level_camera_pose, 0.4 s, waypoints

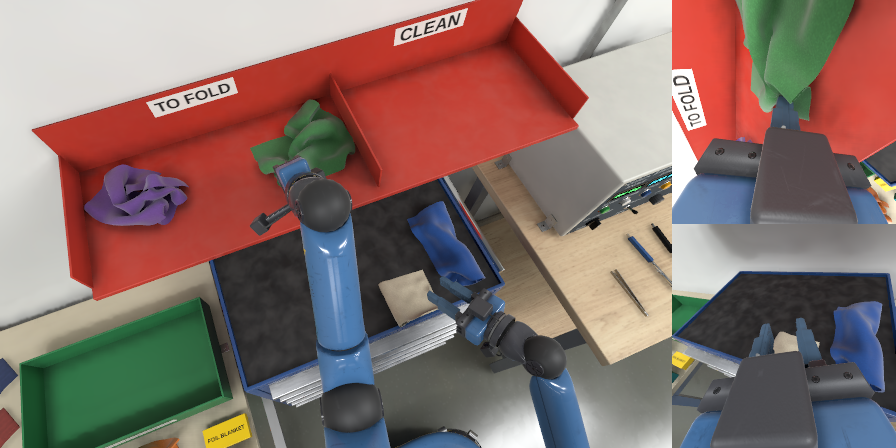R 202 833 251, -69 31 65, 69 0 73, 34. L -108 644 415, -36 68 64, 33 74 -59, 0. Base. Camera 991, -2 90 44, 100 2 0
R551708313431531565569500573034 L473661354464568564533574441000 B500500500

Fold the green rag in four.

R550708313 L472662350470569567527573437002
